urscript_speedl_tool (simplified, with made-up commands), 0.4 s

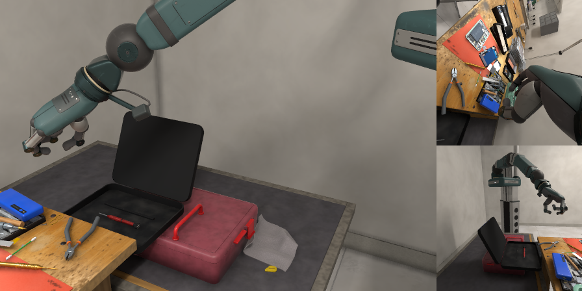R -288 308 659, -33 86 39, -78 -1 -63, 10, tips 18 29 106, 18 65 107, 6 43 74. Camera 616, 0 41 91, 100 -1 0

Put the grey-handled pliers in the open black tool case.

speedl(in_tool([0.038, 0.000, 0.064, 0.00, 0.00, 0.00]), a=5)
rq_move(227)
set_thumb([0.000, 0.000, 0.000])
set_index([0.000, 0.000, 0.000])
set_middle([0.000, 0.000, 0.000])
